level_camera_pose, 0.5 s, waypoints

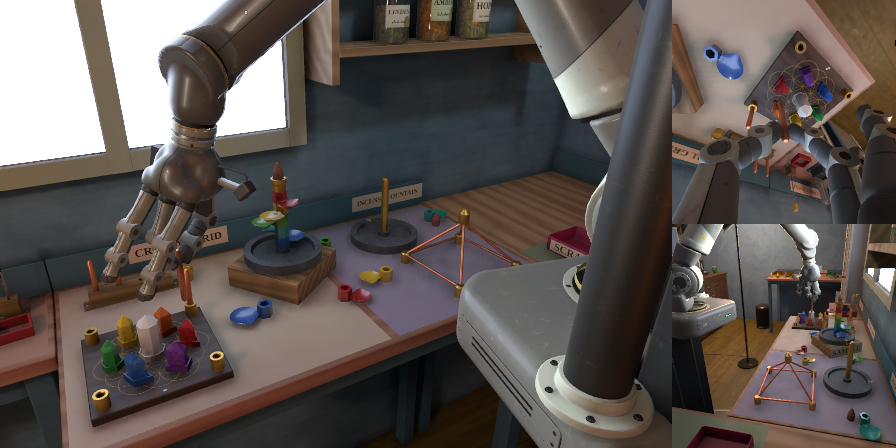R -239 346 652, -24 97 0, -41 -10 -91, 3, tips 0 -14 175, 30 96 176, 0 13 177, -30 100 175. Camera 519, 0 42 91, 100 1 0
R440586413476597500459490409003t500500500i500500500m500500500r500500500

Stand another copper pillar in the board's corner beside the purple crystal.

R454594397477597499459490409000t500519490m500469483
